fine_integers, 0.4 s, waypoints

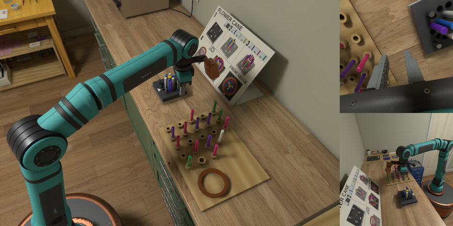R 667 340 130, 0 1 -100, 0 100 1, 28. Camera 444 -363 861, 15 62 -77, 97 -24 0
66703,33991,13011,6,-31387,-110,2768

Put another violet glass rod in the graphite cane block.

69393,22918,12415,11,-31411,-35,2768
